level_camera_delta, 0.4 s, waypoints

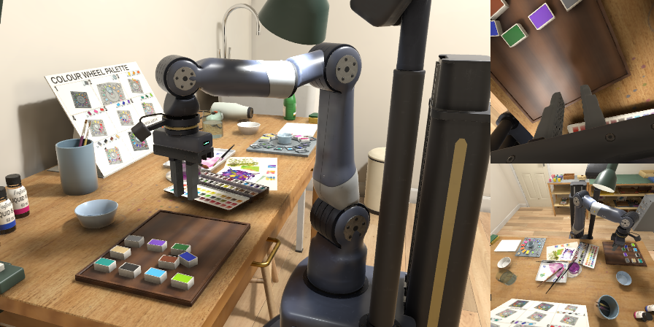R -119 319 784, 1 100 1, -84 0 54, 24. Base. Camera 402, 0 32 95, 100 1 0

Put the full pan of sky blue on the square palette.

R481510336499481500500 B500500500
